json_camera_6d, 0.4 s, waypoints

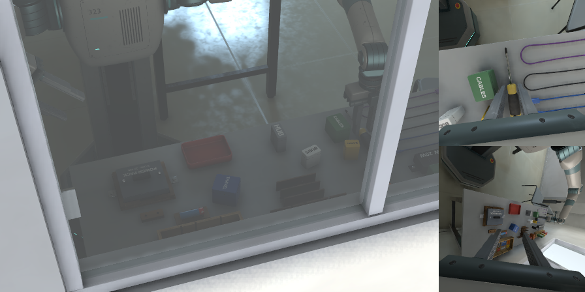R -353 -96 1690, 69 35 64, 67 -65 -36, 60. L 414 -51 2058, 2 71 70, 95 -22 20, 32. Base. Camera 1446, -1 -71 -70
{"right": {"position": [-0.353, -0.096, 1.690], "rotation": [-0.284, -0.676, 0.680, 0.669, -0.648, -0.364], "gripper": 0.060}, "left": {"position": [0.414, -0.051, 2.058], "rotation": [-0.298, -0.665, 0.685, 0.954, -0.220, 0.201], "gripper": 0.032}, "base": [0.000, 0.000, 0.000]}

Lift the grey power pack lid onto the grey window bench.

{"right": {"position": [-0.354, -0.096, 1.691], "rotation": [-0.283, -0.676, 0.681, 0.668, -0.648, -0.365], "gripper": 0.060}, "left": {"position": [0.390, -0.096, 2.002], "rotation": [-0.237, -0.676, 0.698, 0.971, -0.177, 0.160], "gripper": 0.036}, "base": [0.000, 0.000, 0.000]}
